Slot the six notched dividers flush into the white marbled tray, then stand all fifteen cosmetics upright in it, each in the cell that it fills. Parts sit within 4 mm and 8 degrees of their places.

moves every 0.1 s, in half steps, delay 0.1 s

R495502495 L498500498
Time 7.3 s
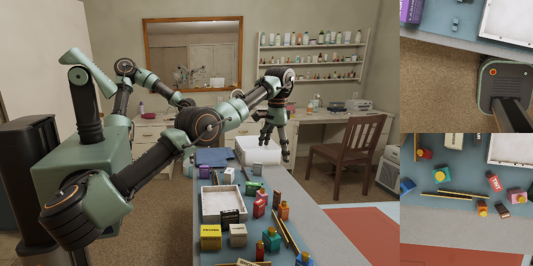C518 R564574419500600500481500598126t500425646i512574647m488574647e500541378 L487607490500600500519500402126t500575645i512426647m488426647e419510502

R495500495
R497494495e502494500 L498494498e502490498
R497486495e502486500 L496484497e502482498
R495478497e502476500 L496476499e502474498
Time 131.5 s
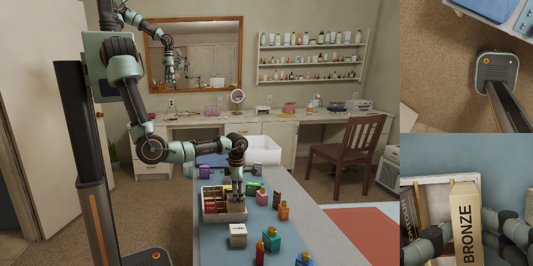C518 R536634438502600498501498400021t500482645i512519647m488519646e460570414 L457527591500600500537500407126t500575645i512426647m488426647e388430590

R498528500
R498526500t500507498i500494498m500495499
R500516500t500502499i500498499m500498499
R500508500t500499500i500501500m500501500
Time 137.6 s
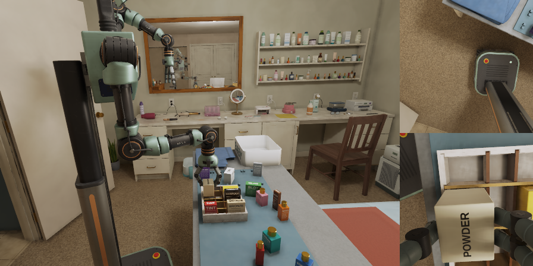C518 R509635468500600500600500503045t500469645i512530647m488530647e435575438 L457527591500600500537500407126t500575645i512426647m488426647e388430590

hold
hold
hold
hold
R501502496
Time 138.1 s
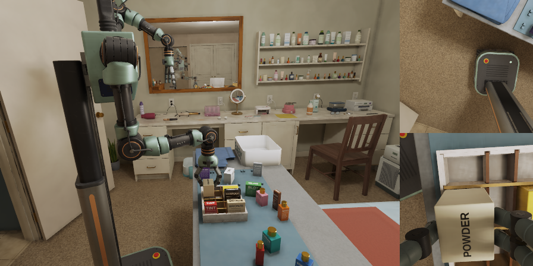C518 R509635468500600500600500503045t500469645i512530647m488530647e435575438 L457527591500600500537500407126t500575645i512426647m488426647e388430590

hold
hold
hold
R498502498498500498500
R499508496
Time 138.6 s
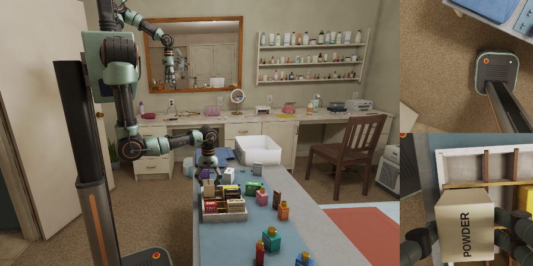C518 R510635467500600500600500503045t500469645i512530647m488530647e436575438 L457527591500600500537500407126t500575645i512426647m488426647e388430590

R499512496498500498500
R498512498
R498512500
R498512500
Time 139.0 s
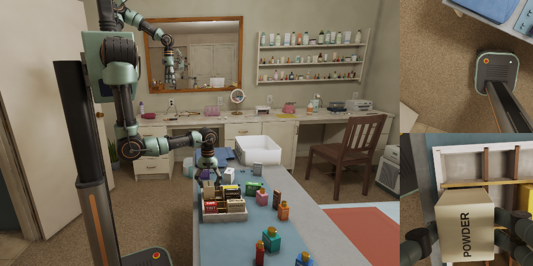C518 R510636467501600499600499503045t500469645i512530647m488530647e435575438 L457527591500600500537500407126t500575645i512426647m488426647e388430590

R500512498
hold
hold
R498502498
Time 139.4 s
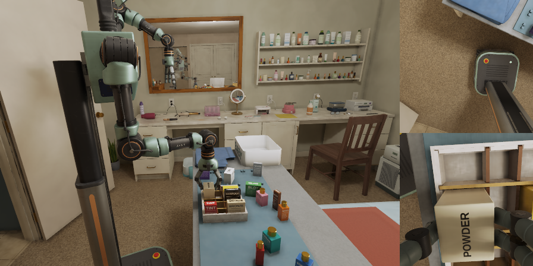C518 R510638467501600499600499503045t500469645i512530647m488530647e435575438 L457527591500600500537500407126t500575645i512426647m488426647e388430590

R498512500
R498524500502502500500
R498528500
R498526498t500507499i500494499m500495499
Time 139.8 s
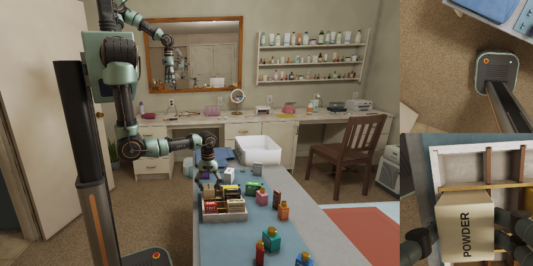C518 R510641467501600500600499502045t500469645i512530647m488530647e436575438 L457527591500600500537500407126t500575645i512426647m488426647e388430590

R498518498t500502500i500498500m500498500
R500508498t500499500i500501500m500501500
Rt500498500i500502500m500502500
Rt500497500i500503500m500504500
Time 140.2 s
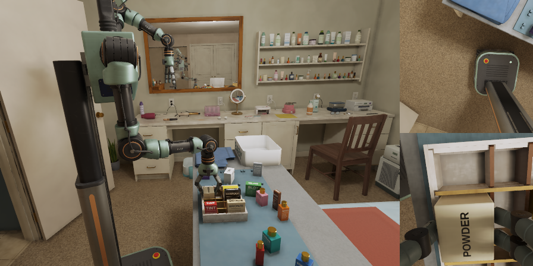C518 R510644467501600500600499502046t500467646i512531647m488531647e436575438 L457527591500600500537500407126t500575645i512426647m488426647e388430590

Rt500496500i500504500m500504500
R498500498t500496500i500505500m500504500
R498482498
R498462498t500497500i500504500m500503500
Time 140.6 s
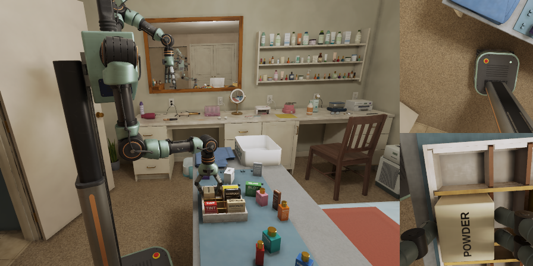C518 R510644467501600500600499502054t500464646i512535647m488535647e436575438 L457527591500600500537500407126t500575645i512426647m488426647e388430590

R501446494500502500500t500489500i500511500m500511500
R509440486500506500500t500486500i500514500m500515500
R520458471500512500500
R533482458500520500500i500506499
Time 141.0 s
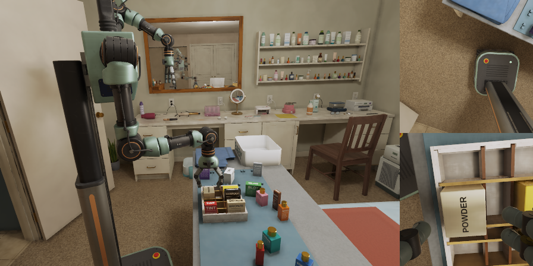C518 R511632465501600500600499499078t500452646i512547647m488547647e437575435 L457527591500600500537500407126t500575645i512426647m488426647e388430590

R547498440500528502500
R558502428500534502500
R562502425500536500500
R560502427500536498500
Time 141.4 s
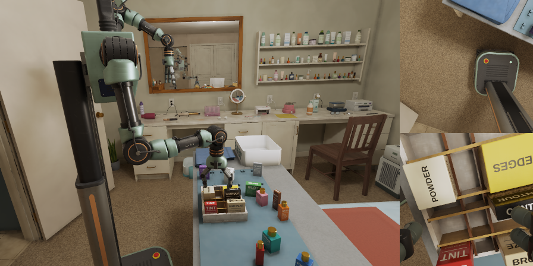C518 R522631452500600499597500477085t500449646i512551647m488551647e449574421 L457527591500600500537500407126t500575645i512426647m488426647e388430590

R558500424500536498500
R558498426500536500500
R560500427500536500500
R560502427500536500500
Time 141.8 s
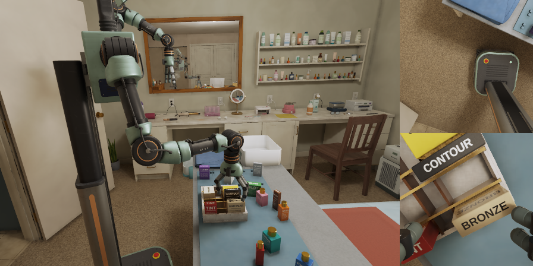C518 R533631438500600499589499454085t500448646i512551647m488551647e458570411 L457527591500600500537500407126t500575645i512426647m488426647e388430590

R560502425500536498500
R560502427500536498500
R555502430500534500500
R553502433500532500500
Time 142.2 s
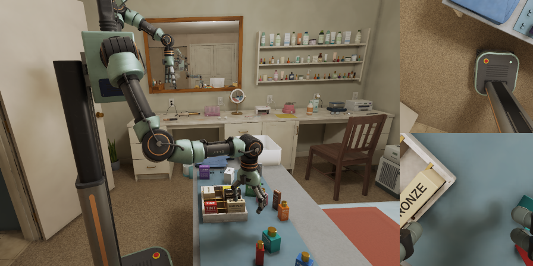C518 R548631420500600500571500430085t500448646i512551647m488551647e472562403 L458527591500600500537500407126t500575645i512426647m488426647e388430590

R542502445500526498500
R530502461498520498500
R514502480498510500500
hold
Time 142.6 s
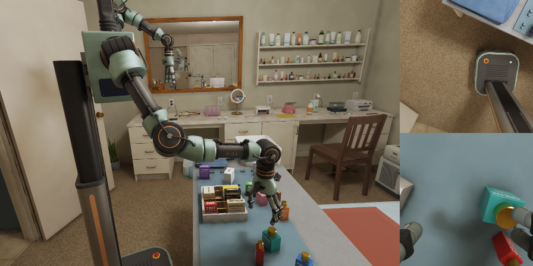C518 R557632410500600500557500418085t500448646i512551647m488551647e479558403 L458527591500600500537500407126t500575645i512426647m488426647e388430590

R498500500
hold
hold
B498498506
B494494517
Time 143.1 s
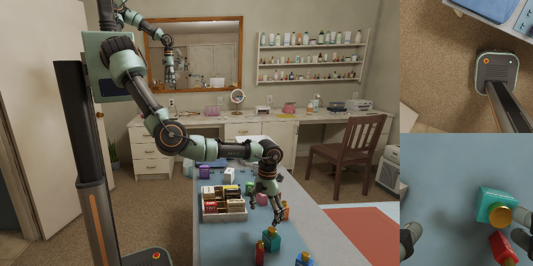C518 R557631410500600499558500418085t500448646i512551647m488551647e479558403 L457527591500600500537500407126t500575645i512426647m488426647e387430590

B490489530
B487485542
B484481551
B481478560
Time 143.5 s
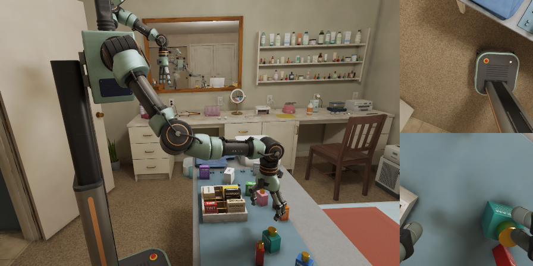C518 R560631418500600499564499423085t500448646i512551647m488551647e483558404 L447527590500600499545500411126t500575645i512426647m488426647e377430584

B479475567
B478473573
B477472576
B477472578
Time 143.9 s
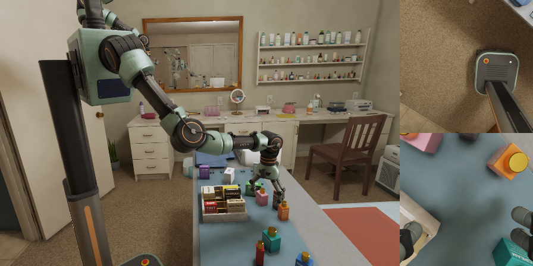C518 R566631437500600499578499437085t500448646i512551647m488551647e493558409 L420527584500600500561499421126t500575645i512426647m488426647e354430564

R498502498 B477472576
B478472574
B479475568
B481477563
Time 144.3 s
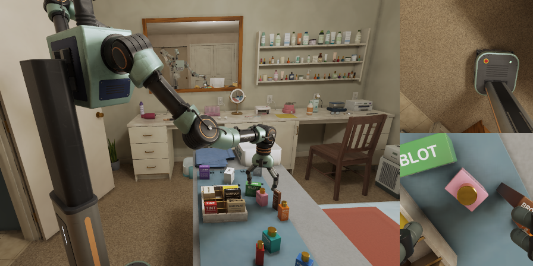C518 R568631460500600499590499457085t500448646i512551647m488551647e503558417 L392527570500600500578499437126t500575645i512426647m488426647e332430536

B484481552
B487484544
B490489532
B493493521
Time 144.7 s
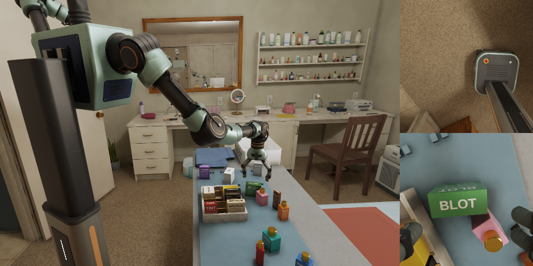C518 R566632477500600499596500472085t500448646i512551647m488551647e509558424 L375527557500600500587500451126t500575645i512426647m488426647e321430513

hold
hold
hold
hold
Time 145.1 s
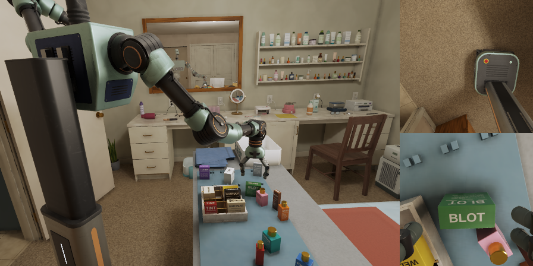C518 R565632481500600499597500476085t500448646i512551647m488551647e510558426 L371527554500600500589500454126t500575645i512426647m488426647e319430508

hold
hold
R498510489500502500500
R497522485502504500500
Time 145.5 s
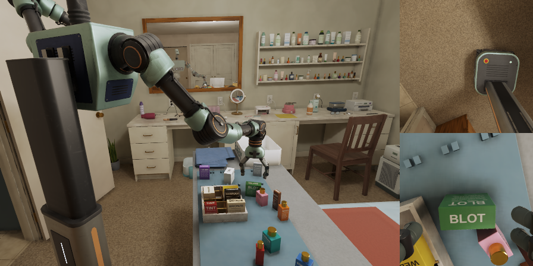C518 R565632481500600499597499475085t500448646i512551647m488551647e510558425 L371527554500600500589500454126t500575645i512426647m488426647e319430508

R496534489
R497540493
R498538498
R498530498t500505500i500496500m500496500
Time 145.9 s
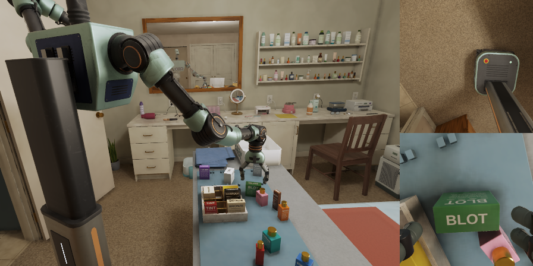C518 R564638479500600500597500474085t500448646i512551647m488551647e509559426 L371527554500600500589500454126t500575645i512426647m488426647e319430508

R498528498t500506500i500495500
R498526498i500495500m500495500
R500516500t500502500i500495500m500495500
Ri500495500m500495500
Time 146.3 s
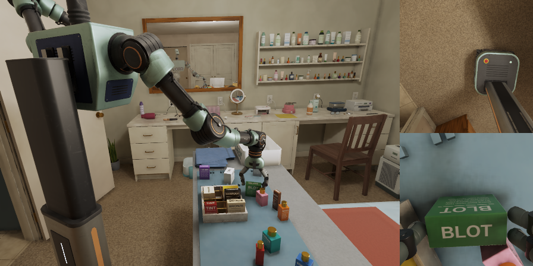C518 R564644479500600500597500474077t500453646i512547647m488547647e508559429 L371527554500600500589500454126t500575645i512426647m488426647e319430508

Rt500501500i500495500m500495500
R498500498t500502500i500495500m500495500
Rt500503500i500495500m500495500
Rt500500499i500499500m500499500
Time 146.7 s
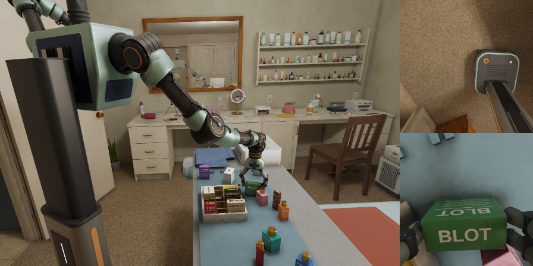C518 R564645479500600500597500474071t500454646i512542647m488542647e508559430 L371527554500600500589500454126t500575645i512426647m488426647e319430508

Rt500504500i500498500m500498500
Rt500508500i500495500m500496500
Rt500510500i500494500m500494500
R498498500t500508499m500494499
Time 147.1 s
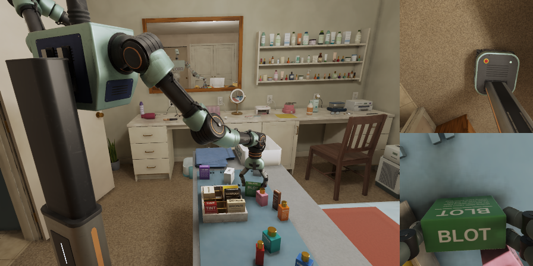C518 R564645479500600500597500474069t500455646i512541647m488541647e508559429 L371527554500600500589500454126t500575645i512426647m488426647e319430508

R498482500t500509499i500491499m500492499
R498464498
R490442498500498500500
R480430498500494500500
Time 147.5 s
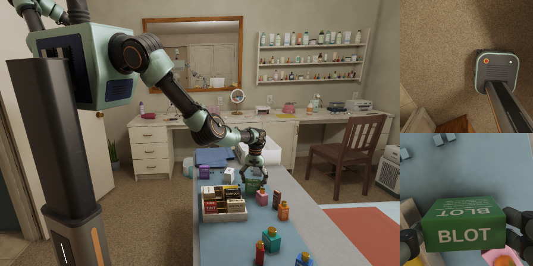C518 R564637479500600500597500474068t500455645i512540647m488541647e509559425 L371527554500600500589500454126t500575645i512426647m488426647e319430508

R463434501500490500500
R449446502500486500500
R434456503500482500500
R426470503500480502500
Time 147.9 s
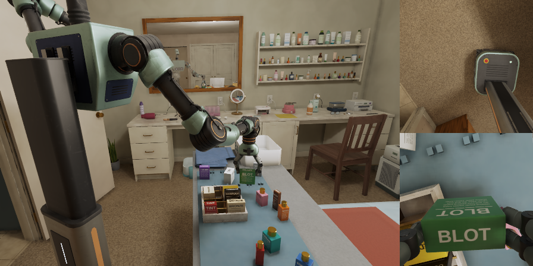C518 R555626480501600500598499483068t500455645i512540647m488541647e508559417 L371527554500600500589500454126t500575645i512426647m488426647e319430508

R418488504500476502500
R418504504500476500500
R436516503500482500500
R459522502500488502500
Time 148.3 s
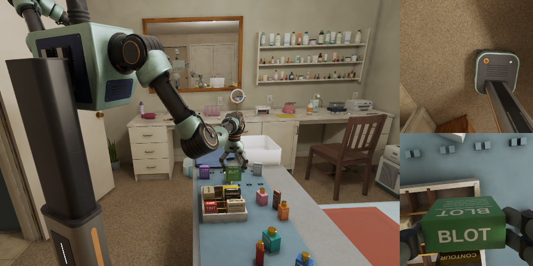C518 R539624481501600500600499499068t500455645i512540647m488541647e501563411 L371527554500600500589500454126t500575645i512426647m488426647e319430508

R480528500
R494534499
R500534498
R500530500
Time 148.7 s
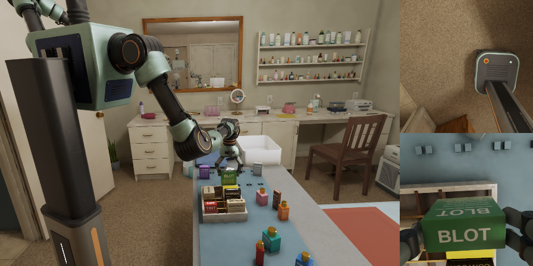C518 R535630481500600500600500503068t500455645i512540647m488541647e496566412 L371527554500600500589500454126t500575645i512426647m488426647e319430508

R498518498
R498508498
hold
hold
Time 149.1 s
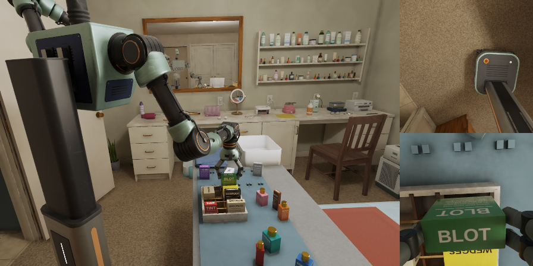C518 R535633481500600500600500503068t500455645i512540647m488541647e495567413 L371527554500600500589500454126t500575645i512426647m488426647e319430508

hold
R500500498
R500502498
R504506499502500498500
R504508499504500499500
R502510498
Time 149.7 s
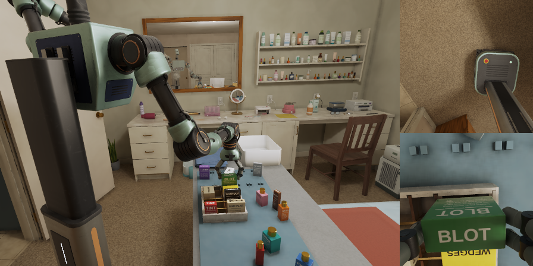C518 R536634481501600501600499503068t500455645i512540647m488541647e495567412 L371527554500600500589500454126t500575645i512426647m488426647e319430508

R498512498
R498514498
R498512498
hold
